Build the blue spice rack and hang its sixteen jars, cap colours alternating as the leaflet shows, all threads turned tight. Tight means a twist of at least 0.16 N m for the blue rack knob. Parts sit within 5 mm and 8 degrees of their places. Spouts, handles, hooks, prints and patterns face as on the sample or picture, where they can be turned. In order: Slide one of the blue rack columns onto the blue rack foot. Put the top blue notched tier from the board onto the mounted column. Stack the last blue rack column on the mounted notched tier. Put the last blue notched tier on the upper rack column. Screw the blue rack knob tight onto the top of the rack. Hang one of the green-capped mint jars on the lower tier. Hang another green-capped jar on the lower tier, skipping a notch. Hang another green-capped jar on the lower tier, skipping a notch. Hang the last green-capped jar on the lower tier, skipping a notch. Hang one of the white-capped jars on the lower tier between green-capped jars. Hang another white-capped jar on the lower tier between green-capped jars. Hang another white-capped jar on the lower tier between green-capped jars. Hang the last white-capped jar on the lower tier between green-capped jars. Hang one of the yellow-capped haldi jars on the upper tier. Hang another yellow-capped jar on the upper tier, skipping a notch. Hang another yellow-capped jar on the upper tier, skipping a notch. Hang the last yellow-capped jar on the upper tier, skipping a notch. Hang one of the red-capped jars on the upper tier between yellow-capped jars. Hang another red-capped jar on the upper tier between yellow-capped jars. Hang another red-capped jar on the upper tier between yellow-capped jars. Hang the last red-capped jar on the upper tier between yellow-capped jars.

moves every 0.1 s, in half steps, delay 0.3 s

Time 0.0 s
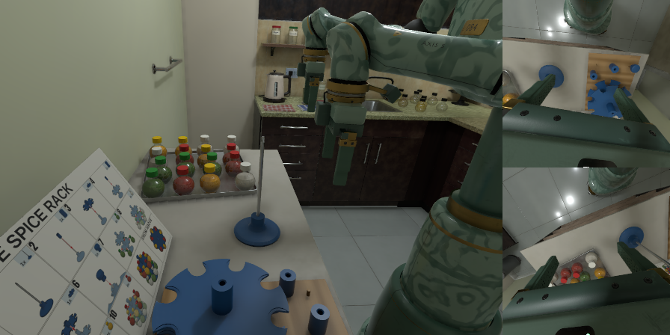C526 R549550472499600500491500400110e621498476 L544558378500600501491501400110e601503334

hold
L498498498500502502500
L491496495499508504500
L478490492496518511500
L461484488493530519500
L449476484489542528500
L440470482483554533500e473494458
L432462481478566538500e467492451
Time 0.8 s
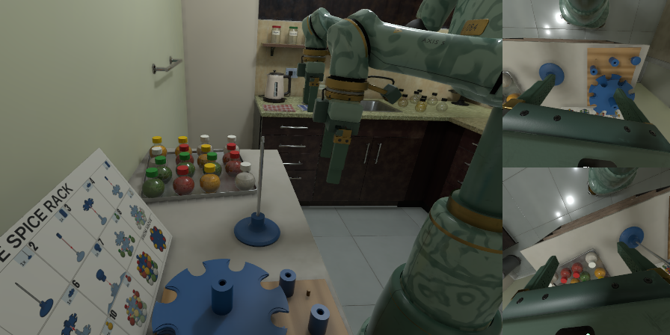C526 R549550472499600500491500400110e621498476 L539556376492600498479497402110e599503331

L430456481472578541500e461486440
L434452481464586541500e460480432
L442450481454592542500e457474426
L453452484446598542500e458468420
L467458483440600541500e461460415
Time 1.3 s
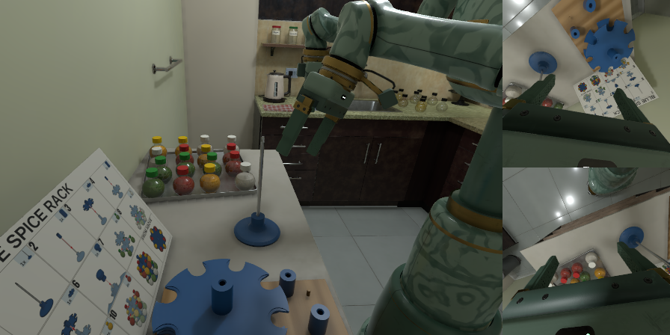C526 R549550472499600500491500400110e621498476 L522546372455589494432461438110e589500317

L483466483435602537500e465454413
L498474478431600534500e471448414
L511484472428596532500e478444417
L525492465428590528500e484442419
L536502461431586524500e491442424
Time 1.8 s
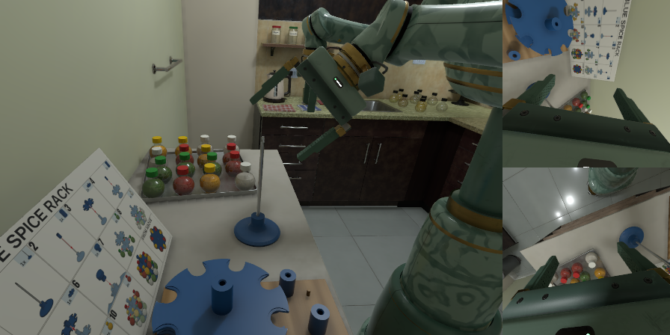C526 R549550472499600500491500400110e621499476 L514536367425566509442429539110e579489294

L544506458435578521500
L549510455440570518500
L551510455448562515500
L548510459457554511500
L543508464465544510500
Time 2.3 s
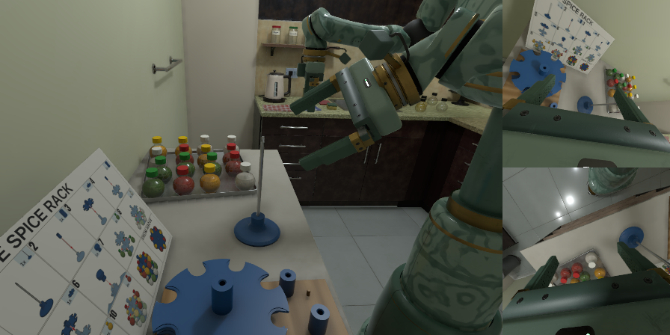C526 R549550472499600500491500400110e621499476 L524536356425560529511468594110e577473275

L536506472473534507500
L527504479483524505500
L514502487490514502500
L505502495
hold
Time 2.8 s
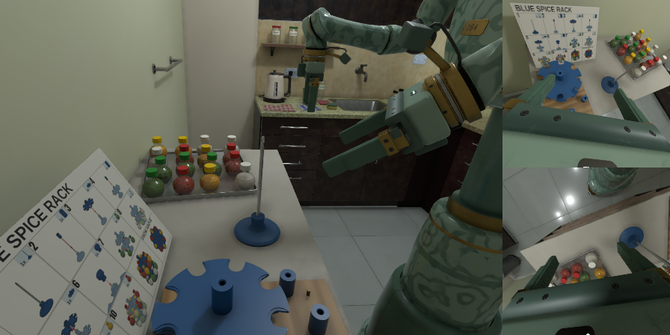C526 R549550472499600500491500400110e621499476 L535538348433564538548498588110e580464266

L500500500500500500500
L500500500
R502498500
hold
L502504500e508510499
L502508500e511516496
R500498500 L500510500e510518496
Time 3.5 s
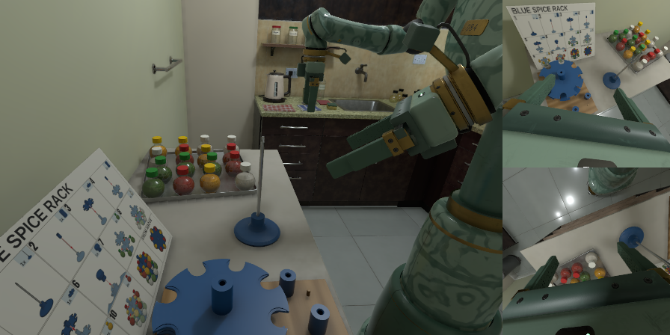C526 R549550472499600500491500400110e621499476 L536539347434564538550500587110e580463266

Re498514502 L500514500e508520499
Re498516502 L500518500e508522499
Re497520505 L500520500e506526499
Re497522505 L500524500e506528499
Re495526505 L500526500e506532499
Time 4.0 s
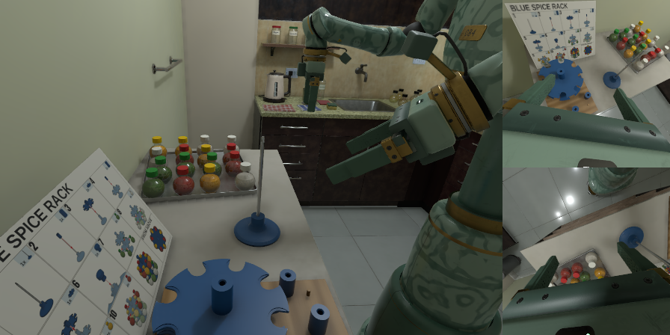C526 R549550472499600500491500400110e621501476 L536541347434564538550500587110e582467265

R500498500e495528507 L500528500e506534499
Re493528509 L502532500e506538499
Re492528512 L502534500e506538499
Re490530514 L500536500e506542499
Re489530516 L500540500e506544499
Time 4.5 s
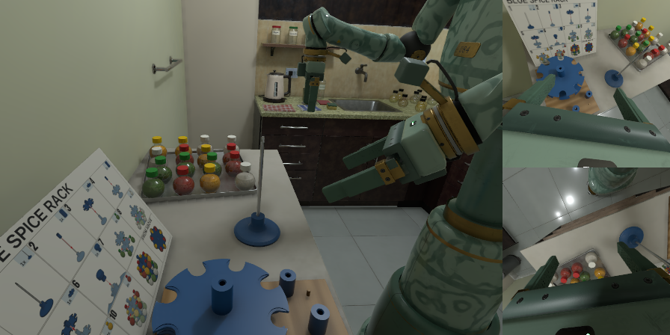C526 R549550472499600500491500400110e620508478 L536549347434564538550500587110e584477265

R500498502e488528522 L500542500e506544499
Re488524526 L500542500e504544499
Re487520531 L502542500e504546499
R498500500e486516537 L502544500e506546499
Re484512539 L500546500e506548499
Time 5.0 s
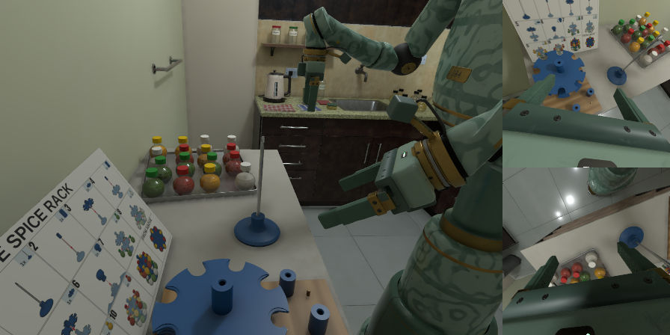C526 R549550472499600500491500400110e617516483 L536560347434564538550500587110e585489264

Re485508541 L500546500e504548501
Re487506541 L502546500e504548501
Re486504539 L502544500e504546499
Re486504537 L500542500e504546499
Re486504535 L500540500e504544499
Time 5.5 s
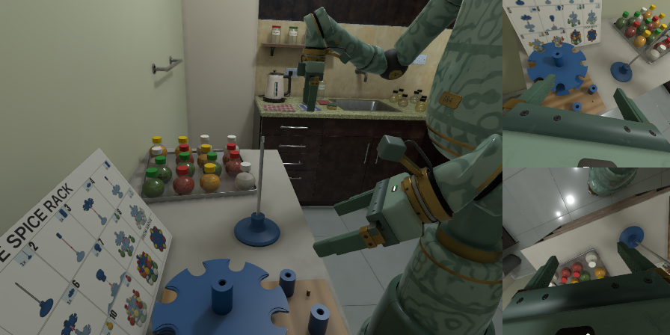C526 R549550472499600500491500400110e614519491 L536571347434564538550500587110e586499264

Re485502533 L500540500e504544499
Re487502529 L500542500e504544499
Re486504527 L502538500e502542500
Re486504525 L502538500e502542498
Re486504525 L500538500e502544498
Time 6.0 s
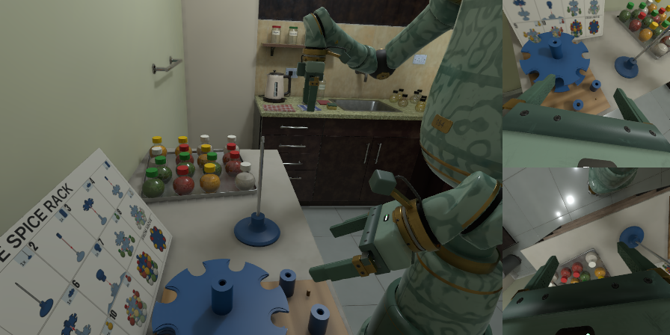C526 R549550472500600500491500400110e610520501 L536583347434564538550500587110e587511264

Re486504523 L500538500e504544497
R500500502e487504520 L500536500e504542497
Re487504518 L502534500e504540497
Re489504516 L500530500e502536498
Re490504512 L500528500e502532498
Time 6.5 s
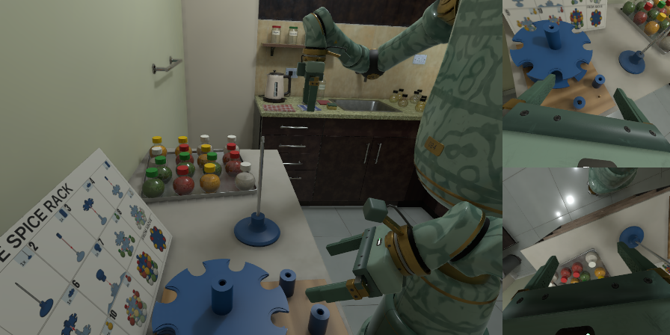C526 R549550472500600500491500400110e606521508 L536594347434564538550500587110e588525264

Re491504510 L500524500e504528499
R500500500e493504507 L502522500e504524499
Re495504505 L502520500e502522500
L500516500e502518500
R500502500 L500512500e504516499
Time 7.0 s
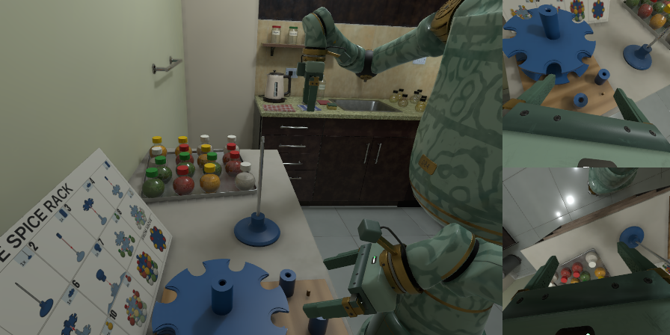C526 R549550472500600500491500400110e603522511 L536602347434564538550500587110e589533263

L500508500e504512499
Le504508499
L500502500
hold
hold
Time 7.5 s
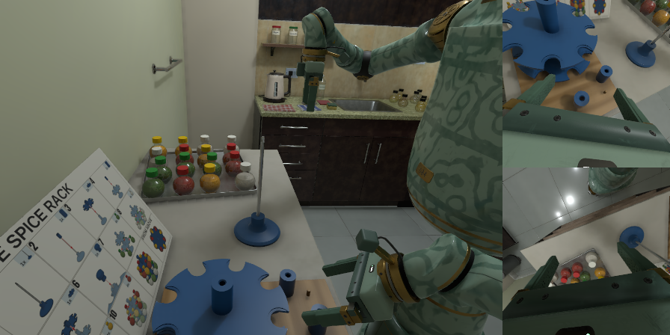C526 R549550472500600500491500400110e602522512 L536605347434564538550500587110e590537263

L504510499500500500460
L504518497500500500460
L504522497500500500465
L503526495
L506536497
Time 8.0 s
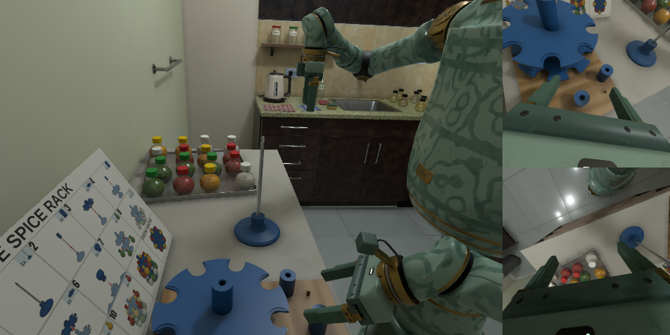C526 R549550472500600500491500400110e602522512 L536607347434564538550500587070e590538264

L504544497
L502542498
L502536498
L500522500
L500510500
